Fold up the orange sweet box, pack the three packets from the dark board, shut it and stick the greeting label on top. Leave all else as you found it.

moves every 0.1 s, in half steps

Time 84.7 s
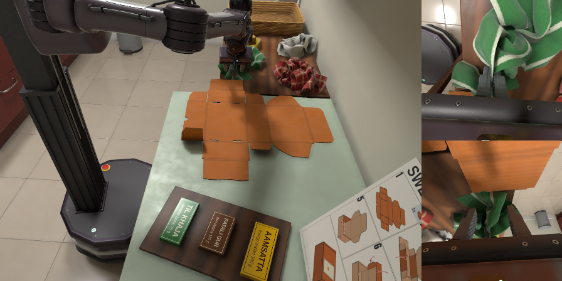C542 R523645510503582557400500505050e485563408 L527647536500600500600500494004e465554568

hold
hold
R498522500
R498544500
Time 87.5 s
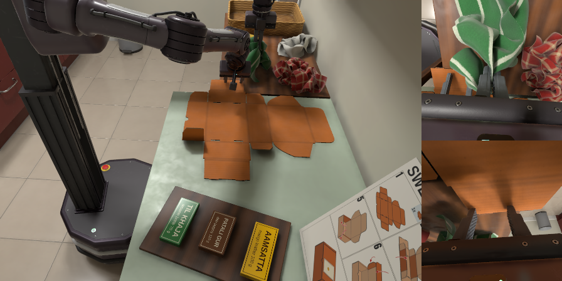C542 R524657510503581558400500504050e484571412 L546630528500600500600500494004e473549539

L500494506e499502482
Le499500490
hold
hold
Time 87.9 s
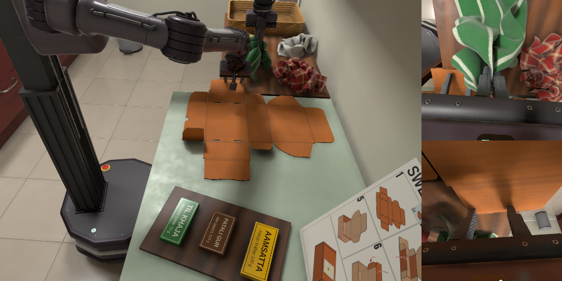C542 R524657510503581558400500504050e484571412 L547630529500600500600500494004e473548538

hold
hold
L496500502
L496500506
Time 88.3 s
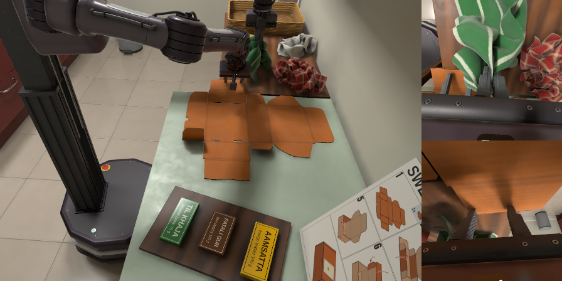C542 R524657510503581558400500504050e484571412 L547630529500600500600500494004e473548539

L496502508
hold
hold
hold
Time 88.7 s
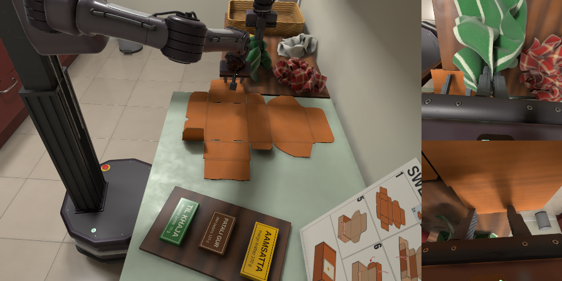C542 R524657510503581558400500504050e484571412 L547630530500600500600500494004e473548539

hold
hold
hold
hold
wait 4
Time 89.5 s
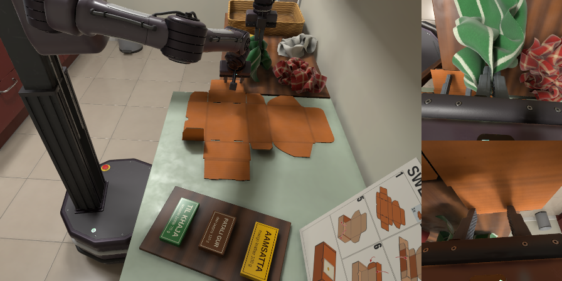C542 R524657510503581558400500504050e484571412 L547630530500600500600500494004e473548539

R496504498498500500500
R498488496500500500500 L492502502
R497468484 L486502503499500490500
R494450472500500500480 L484494501499500478500
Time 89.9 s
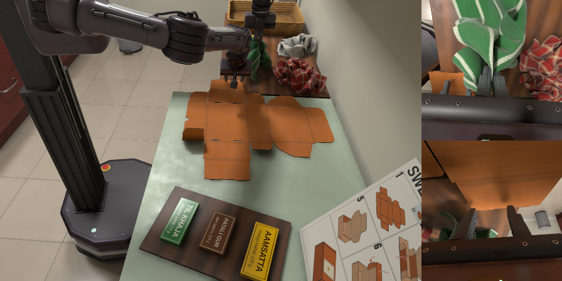C542 R524655509502581559400500504050e484569409 L547631530503600500600497494004e472547546

R496446460496508502500e498466466 L484486501498500470500
R501450450494518508500e496466464 L484488497498500470500
R513462441491528515500 L486492497496500470500
R520478437487538521500 L488494497496502470500
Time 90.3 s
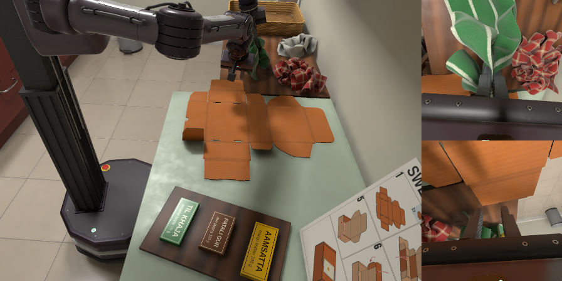C542 R525644498505584554402495518030e483562400 L544629530525597499597475494004e464544568

R522486439485544523500 L488492499498502470500
R520488439483546523500 L486492499498500470500
R519486441483546523500 L488494499497500478500
R518486439483546523500
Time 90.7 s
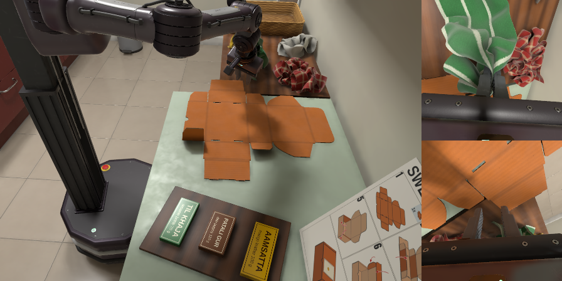C542 R531641483506591540419481555030e482560397 L542627530545589497589455495004e457545579

R518488439483546523500 L498500498500500498500
R520488439485546523500e505484514
R518488439485546521500
R516486439483546521500 L496498500
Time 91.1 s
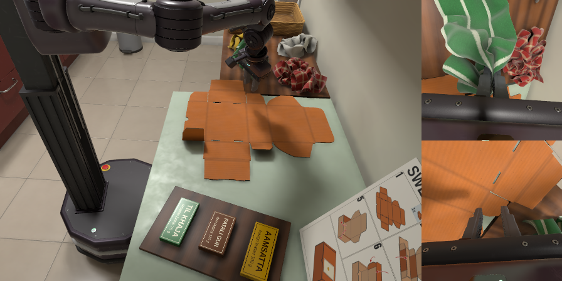C542 R535639471503596529444478579030e482557398 L542627530545589497589455495004e457544580

R512488439483544523500
R515486441485544523500e508480534
R510490459489532515500e508476528
R503494484
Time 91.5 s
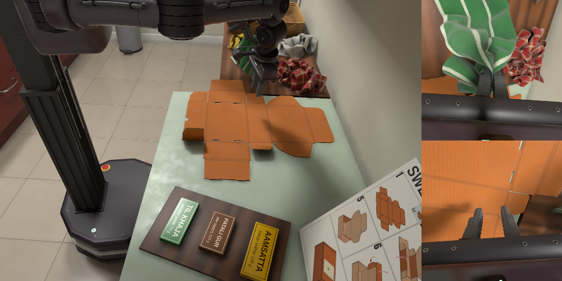C542 R539636459495598519475481595030e483553402 L542627530545589497589455495004e456544580

R498498496498502502500
hold
hold
hold
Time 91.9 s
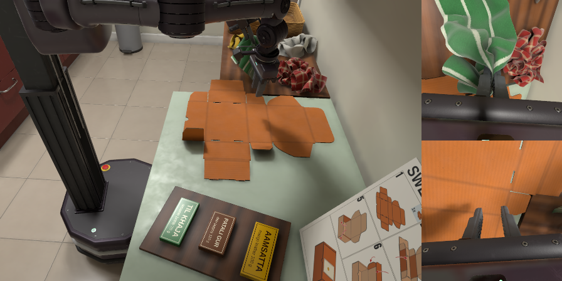C542 R539636459495598518475481595030e484552403 L542627530545589497589455495004e456544580

hold
R496500500 L498496498
R496500502 L500496498
L500496498
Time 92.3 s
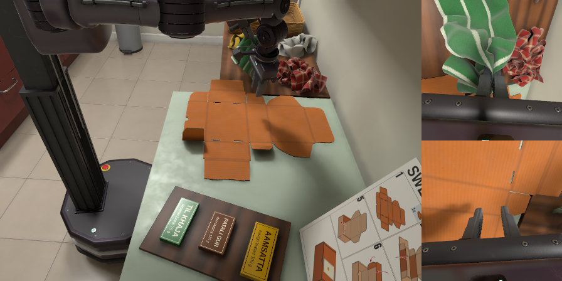C542 R539636459495598518475481595030e484552403 L542627530545589497589455495004e457544580

hold
hold
hold
L498498500
L498498504 B499500498
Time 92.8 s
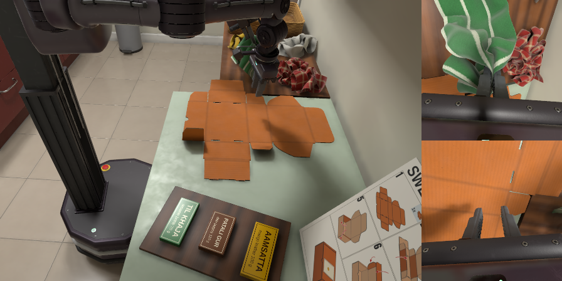C542 R539636460495598518475481595030e484552403 L542627530545589497589455494004e457544579

L500498508500498500500 B497500496
L503498512 B495501495
L503498514500498498500 B494501494
L505498520500496498500 B492501492
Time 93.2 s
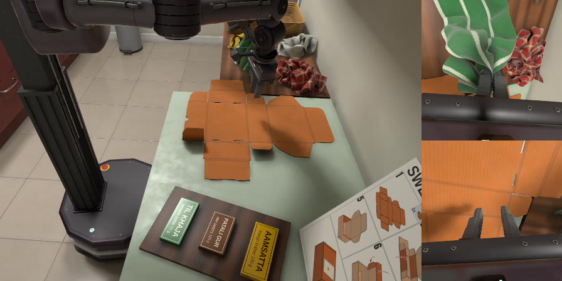C542 R537636457495598518477481595030e481552402 L542627530545589497589454494004e456544579

L507498524500496500500 B491500490
L509498523500496500500 B490501488
L512498527502494500500 B489501487
L512498531502494500500 B488501486
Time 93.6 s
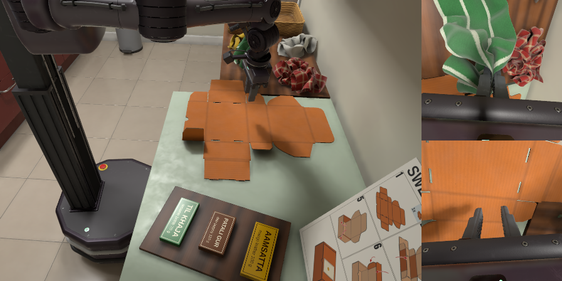C542 R532636452496598519480481596030e474552398 L542627530545589497589455494004e455545577

L512498533500494498500 B487501485
L512498535500494498500 B486501484
L512498537500492500500 B485501483
L514498539500492500500 B484502483
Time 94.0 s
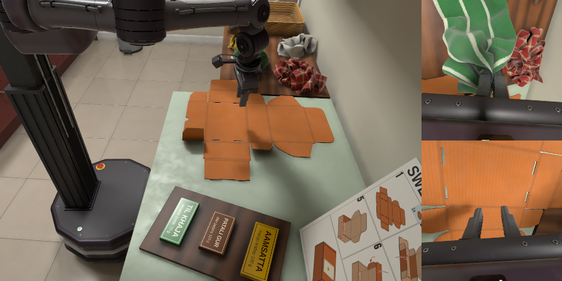C542 R525636446496598519484481597030e464552394 L542627530546589497589454494004e452545575

L516498539500492500500 B484502482
L514498541500492500500 B484501482
L514498541500494498500 B484501482
L516498539500494498500 B484502482
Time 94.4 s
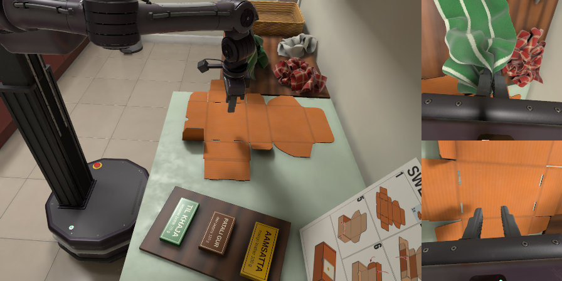C542 R515636437498598519490481598030e452552390 L542627530545589497589455495004e450546573

L516498539500492500500 B484502481
L514498541500492500500 B484501482
L514498539502494498500 B485501483
L514496535500494498500 B485501484
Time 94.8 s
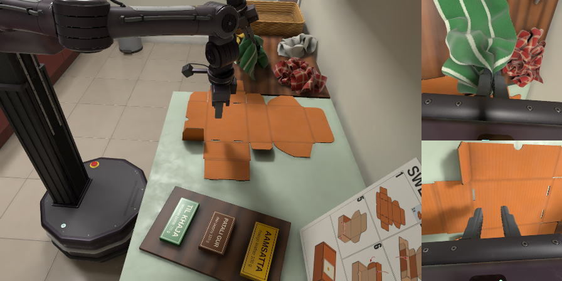C542 R505636430499598519496481598030e440552386 L542627530546589497589454494004e448547570

L514496533500492500500 B486501484
L512498533500494500500 B487501485
L510498529500496500500 B488502486
L510500527500494500500 B489501488
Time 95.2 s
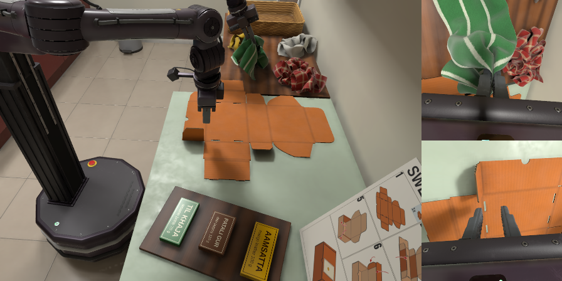C542 R497636424500598519500481598030e430552384 L542627530545589497589455494004e446548567

L507498524 B490501489
L507498520500496498500 B492501490
L505498516 B493501492
L503498514502498500500 B494500494
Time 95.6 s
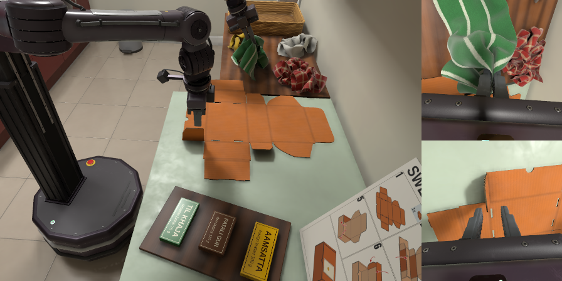C542 R492636421500598519503481598030e423552383 L542627530546589497589454495004e445548566

L503498510502498500500 B496500495
L500496504500498500500 B498500497
hold
hold
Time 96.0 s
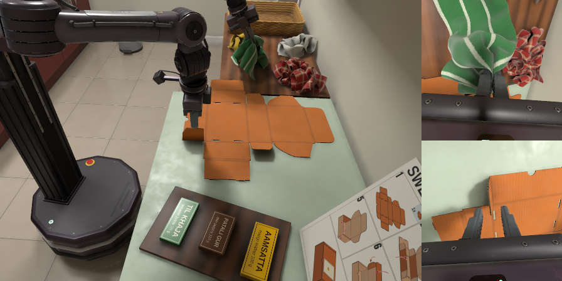C542 R490636420500598519504481598030e421552382 L542627530545589497589455495004e445548564

hold
hold
hold
hold
hold
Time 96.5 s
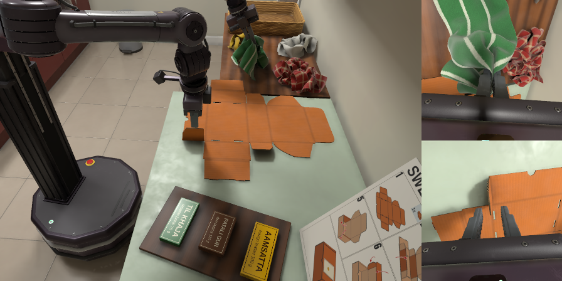C542 R490636420500598519504481598030e421552382 L542627530545589497589455495004e445548564

hold
R494526502e507504512
R492554506500500498500e507518510
R494564508e511526513
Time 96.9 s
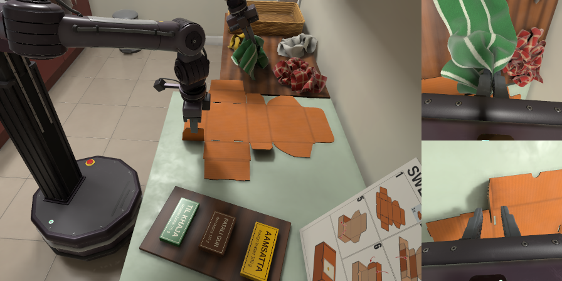C542 R489644421501598519504481598030e421554382 L542627530545589497589455495004e445549564

R496556508e513530517
R496532506
hold
R498498498
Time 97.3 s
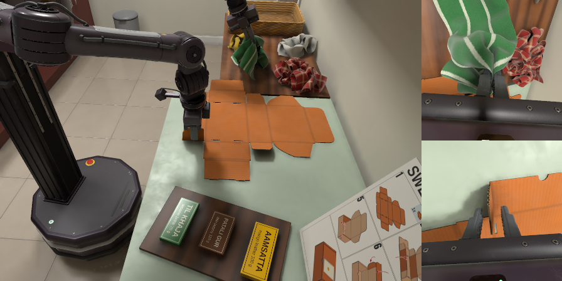C542 R489650422501598519504481598030e422558384 L542627530545589497589455495004e445548564

R498498498500500500470
hold
hold
hold
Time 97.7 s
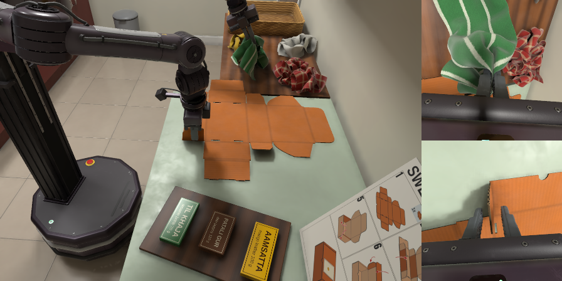C542 R490650422501598519504481598030e422558384 L542627530545589497589455495004e445548564

hold
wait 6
R496498498
hold
hold
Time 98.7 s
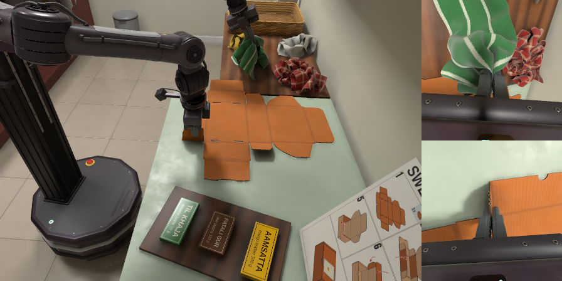C542 R489650422501598519504481598002e422558384 L542627530545589497589455495004e445548564

R492498500
R484498501500502500500
R474498506
R462498508500502500500
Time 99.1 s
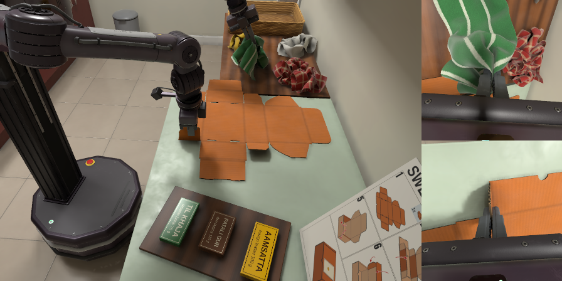C542 R486650423501598519505481598002e421558381 L542627530545589497589455495004e445548564

R453498511500504500500
R445498513500506500500
R437498518502506500500
R433498520502504500500e478498471
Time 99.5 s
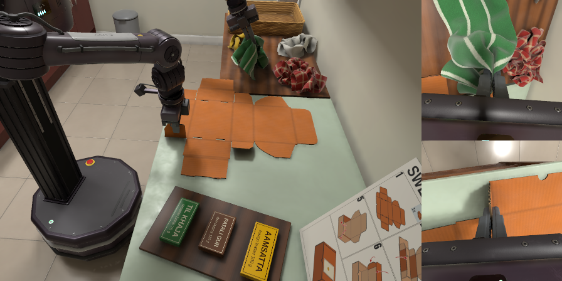C542 R473650426502598519510481598002e415559373 L542627530545589497589455495004e445548564

R429498520500504500500
R427498520500506500500
R427500518500506502500
R431500518500504502500
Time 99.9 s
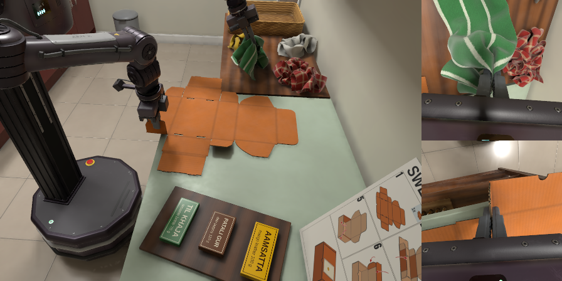C542 R460650430503598518514481597002e408559367 L542627530545589497589455495004e445548564

R437500518502504500500
R443498517502504500500
R451498515500504502500
R461500510
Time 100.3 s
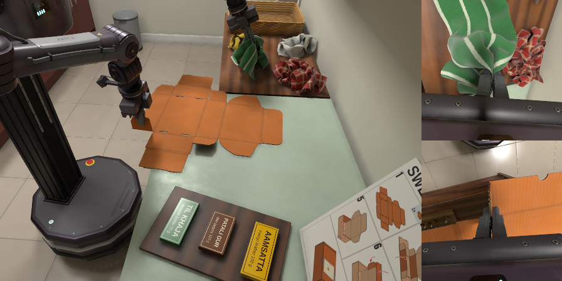C542 R448650434504598519517481597002e404561363 L542627530545589497589455495004e445548564

R472500508500502500500e500496500
R484498503
R492498500
R496498500
hold
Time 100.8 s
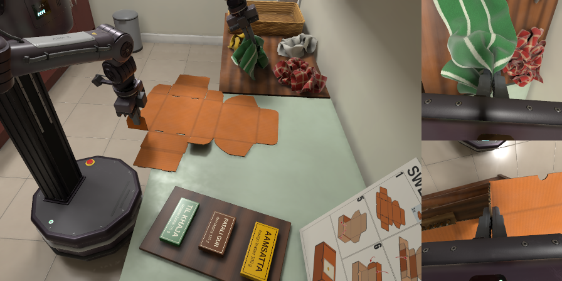C542 R444650435504598519518481596002e403560362 L542627530545589497589455495004e445548564

hold
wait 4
L489494485
L480490467
R498498500 L478488461
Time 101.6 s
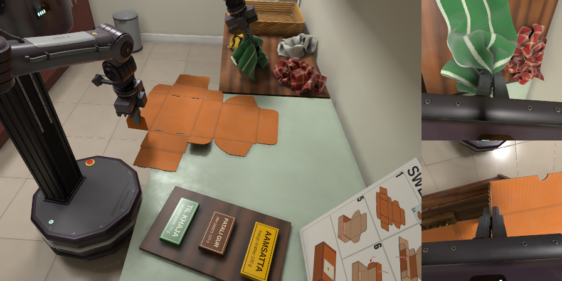C542 R444650435504598519518481596002e403560363 L541627528545589497589455495004e445548564

L478488461
L478490463
L478490463
L480490463
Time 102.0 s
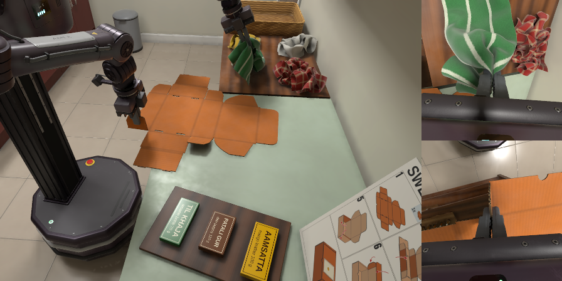C542 R444650435504598519518481596002e404560363 L536624518545589497589455495004e445547563

L480490465
L487494479
L494496494
hold
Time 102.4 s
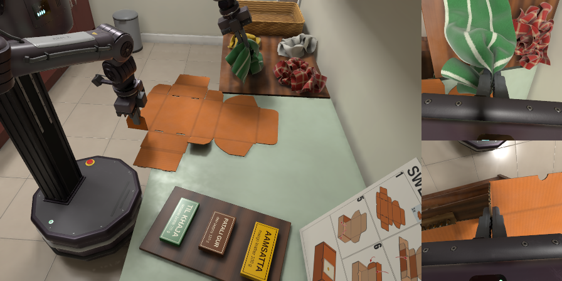C542 R444650435504598519518481596002e404560363 L534623513545589498589455495004e446547562

hold
L498498500
hold
hold
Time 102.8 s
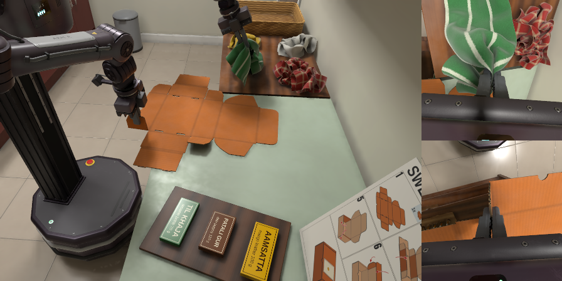C542 R444650435504598519518481596002e404560363 L534623513545589497589455495004e446547562

hold
hold
hold
hold
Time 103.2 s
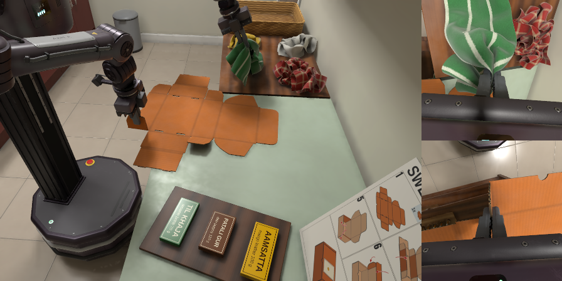C542 R444650435504598519518481596002e404560363 L534623513545589497589455495004e446547562

hold
hold
L496518506
L497538512
